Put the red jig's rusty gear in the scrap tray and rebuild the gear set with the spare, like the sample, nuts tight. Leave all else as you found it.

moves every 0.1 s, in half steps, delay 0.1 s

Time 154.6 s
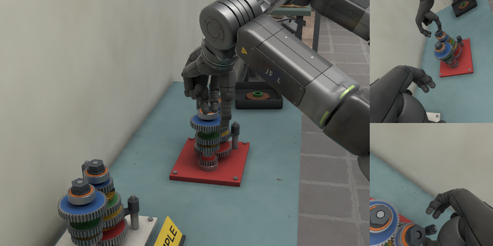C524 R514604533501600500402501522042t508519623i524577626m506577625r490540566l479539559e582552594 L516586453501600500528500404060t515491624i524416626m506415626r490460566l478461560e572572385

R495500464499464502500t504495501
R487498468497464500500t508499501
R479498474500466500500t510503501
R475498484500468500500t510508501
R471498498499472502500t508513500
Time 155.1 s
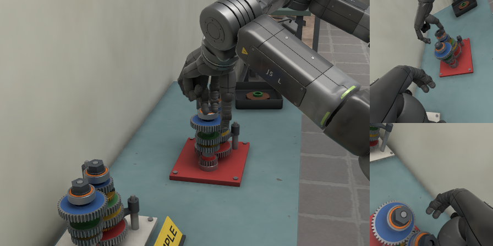C524 R512604525501600501400501491057t513505624i524577626m507577625r490541566l479539560e580555594 L516586453501600500528500404060t515491624i524416626m506415626r490460566l478461560e572572385

R474498515499480502500t503515500
R482500531499490502500t499516499
R496500539t494512499
R510500540t492505499
R523500532t490498500
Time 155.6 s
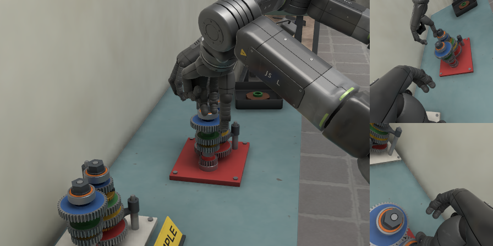C524 R507604528500600500402500479035t522527623i524577626m507577625r490541566l479539560e580559596 L515587453501600500528500404060t515491624i524416626m506415626r490460566l478461560e572572385

R534500518t491493501
R539502501t494488502
R535502486t498485502e504488498
R525500474t502484502
R512498464t506487501
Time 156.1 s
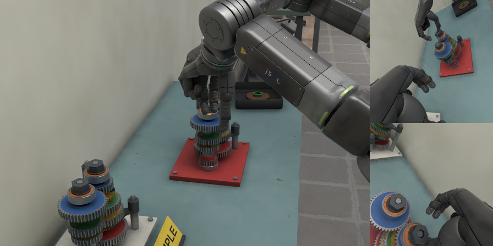C524 R513605530500600500402500479041t507520623i524577626m507577625r490541566l479539560e583558601 L516586453501600500528500404060t515491624i524416626m506415626r490460566l478461560e572572385

R495498466t509493501
R480498473t510499501
R471498488t509505501
R468498503t506510501
R473498520t503513500
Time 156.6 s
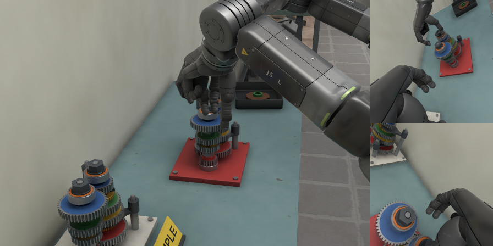C524 R510605524501600500402500479057t520505625i524577626m507577625r490541566l479539560e579558594 L516586452501600500528500404060t515491624i524416626m506415626r490460566l478461560e572572385

R482498531t498514500
R495500541t495513499
R508502543
R521502536t490500500
R534502521t488493501
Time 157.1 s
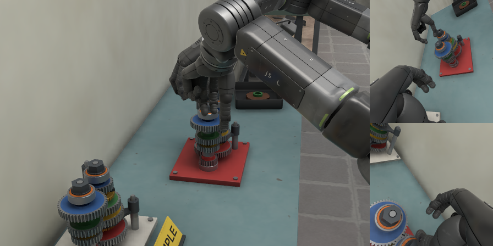C524 R508604530500600499402500479031t522531622i524577626m507577625r490541566l479539560e581559599 L515587453501600500528500404060t515491624i524416626m506415626r490460566l478461560e572572385

R539502504t488487502
R538502486t492482503
R526502472t498480503
R512500464t504484502
R494498468t508491501
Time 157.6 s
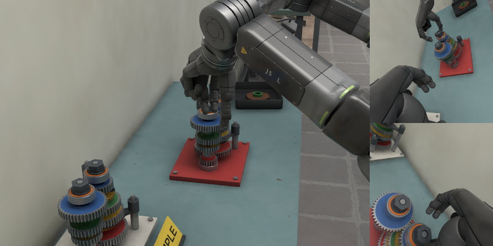C524 R514605527500600500402500479051t505511624i524577626m507577625r490541566l479539560e582558599 L516586453501600500528500404060t515491624i524416626m506415626r490460566l478461560e573572385

R481498476t510498501
R473498490t510504500
R469498504t508510500
R471498518t505514500
R480498530t500516500
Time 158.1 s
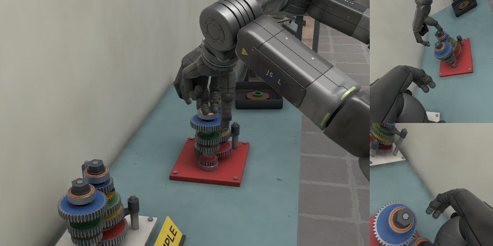C524 R509605524501600500402501479059t521503624i524577626m507577625r490541566l479539560e579558595 L516586453501600500528500404060t515491624i524416626m506415626r490460566l478461560e572572385

R491498538t495517499
R508500543t493512499
R521502538t490504500 L504496505
R535502523t488496501
R547502507t485488502e517488518
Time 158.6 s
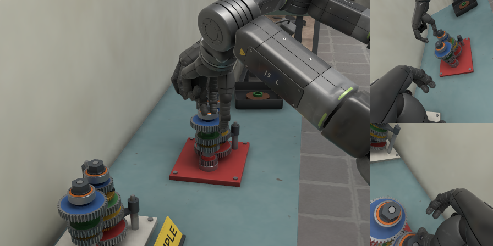C524 R509605531500600499402500480028t520534621i524577626m507577625r490541566l479539560e582559600 L515587453501600500528500404060t515491624i524416626m506415626r490460566l478461560e572572385

R559504491t488482503
R555504486t495477504
R533500489t502481502
Rt505494501
R500498503t506502501
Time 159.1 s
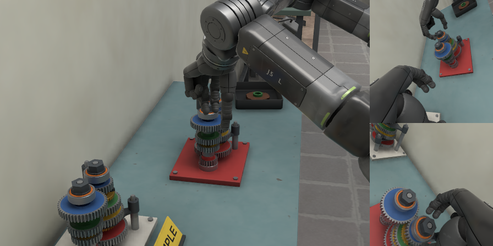C524 R519605529500600500402500479049t508512624i524577626m507577625r490541566l479539560e585557602 L516586453501600500528500404060t515491624i524416626m506415626r490460566l478461560e572572385

Rt506505500
R500498500t504505500
R486498485
R470498470
R464500471
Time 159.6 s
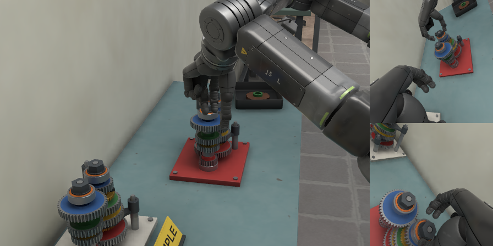C524 R515605526500600500402500479048t515514625i524577626m507577625r490541566l479539560e582557599 L516586453501600500528500404060t515491624i524416626m506415626r490460566l478461560e572572385

R466498482
R467498501t498505500
R469498514t497508499
R477498528t494509499
R486498539t490509499
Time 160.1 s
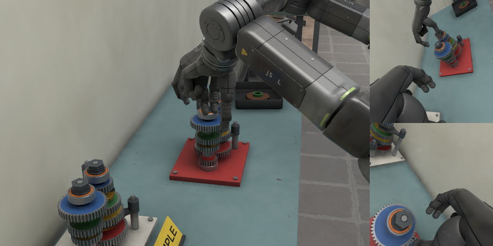C524 R507605525500600499402500479043t522519624i524577626m507577625r490541566l479539560e579559595 L516586452501600500528500404060t515491624i524416626m506415626r490460566l478461560e572572385

R501500548t489503499
R516500549t490498500
R535500536t497495501
R550496517t502495501
R554498491t504496501
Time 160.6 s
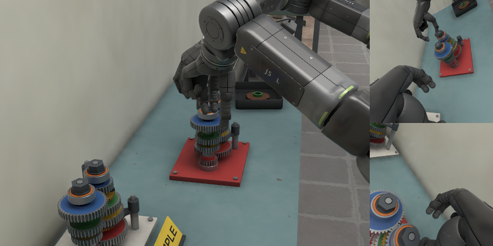C524 R511606534500600500402500479041t511520624i524577626m507577625r490541566l479539560e583559601 L516586453501600500528500404060t515491624i524416626m506415626r490460566l478461560e572572385

R547498470
R529498472
hold
R504498501
hold
